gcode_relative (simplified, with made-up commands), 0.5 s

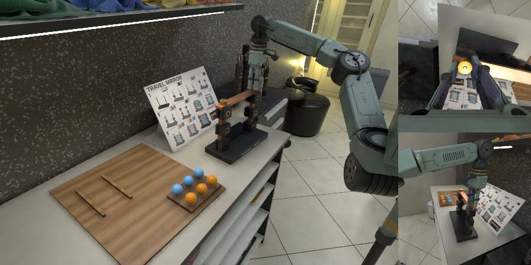R 718 -301 256, 0 1 -100, -13 99 1, 27. Base. Camera 295 705 625, 50 -71 -50, -81 -59 1

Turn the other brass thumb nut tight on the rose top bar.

G91 G1 X0.3 Y0.6 Z-0.1 A-0.3 B-0.2 C-0.5 S38.5
